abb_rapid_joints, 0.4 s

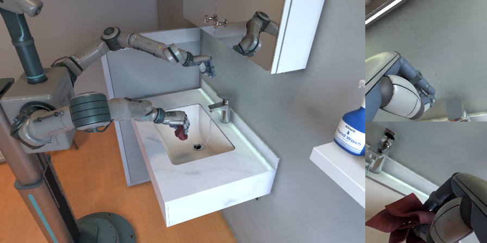R joints 124 31 46 118 17 62 -79, 585 -39 949, 37 12 -92, 93 0 37, 8, tips 15 32 122, 22 55 121, 4 55 126, -13 49 120, -28 50 106. L joints 119 29 64 80 -105 -74 118, 747 138 1111, 48 -2 -88, -78 -48 -41, 0, tips 15 -45 122, 21 -55 121, 4 -52 123, -13 -52 120, -28 -54 107. Torso joints 780. Camera 449 -925 1618, 12 81 -58, 99 -16 -1
T_ROB_R: MoveAbsJ [124.4,30.7,46.2,118.0,17.3,62.4,-78.6], vmax, fine, tool0;
T_ROB_R: g_MoveTo 7.7;
T_ROB_R: Set_thumb [15.1,32.3,122.1];
T_ROB_R: Set_index [22.4,54.8,121.1];
T_ROB_R: Set_middle [3.8,55.1,126.2];
T_ROB_R: Set_ring [-12.8,48.7,119.5];
T_ROB_R: Set_little [-27.7,50.1,105.7];
T_ROB_L: MoveAbsJ [118.9,28.5,64.5,80.0,-104.6,-74.3,118.5], vmax, fine, tool0;
T_ROB_L: g_MoveTo 0.0;
T_ROB_L: Set_thumb [15.0,-45.1,121.6];
T_ROB_L: Set_index [21.2,-55.4,121.2];
T_ROB_L: Set_middle [4.4,-51.5,123.1];
T_ROB_L: Set_ring [-12.5,-51.8,119.7];
T_ROB_L: Set_little [-27.5,-53.8,107.0];
Set_torso [779.5];

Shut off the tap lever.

T_ROB_R: MoveAbsJ [124.7,31.0,46.0,118.3,17.0,62.5,-78.6], vmax, fine, tool0;
T_ROB_R: g_MoveTo 0.0;
T_ROB_R: Set_thumb [21.9,76.2,95.6];
T_ROB_R: Set_index [18.3,28.6,107.4];
T_ROB_R: Set_middle [6.1,34.4,115.8];
T_ROB_R: Set_ring [-12.5,47.5,119.0];
T_ROB_L: MoveAbsJ [110.5,22.2,62.1,66.5,-113.0,-61.1,114.5], vmax, fine, tool0;
T_ROB_L: g_MoveTo 0.1;
T_ROB_L: Set_thumb [15.5,-49.1,120.3];
T_ROB_L: Set_index [20.9,-53.8,120.8];
T_ROB_L: Set_middle [4.5,-49.6,122.4];
T_ROB_L: Set_ring [-12.5,-51.8,118.9];
T_ROB_L: Set_little [-27.6,-53.2,106.7];
